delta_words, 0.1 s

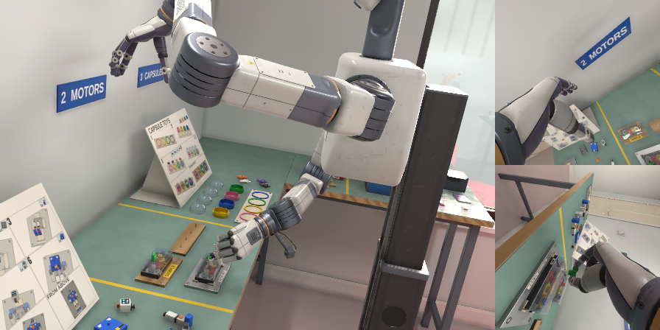R -9 615 1128, -83 54 16, -20 -3 -98, 11, tips 16 32 125, 15 71 125, 6 44 68, -10 42 61, -21 40 55. L -219 174 1142, 0 100 0, 98 0 -19, 96, tips 15 12 123, 21 -106 124, 4 -106 125, -13 -107 122, -28 -104 102. Camera 688, 4 30 95, 99 -13 0

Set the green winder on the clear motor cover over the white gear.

R down 3 away 1 close 11t501506499i501495499m500500500r500500500l500500500 L right 0
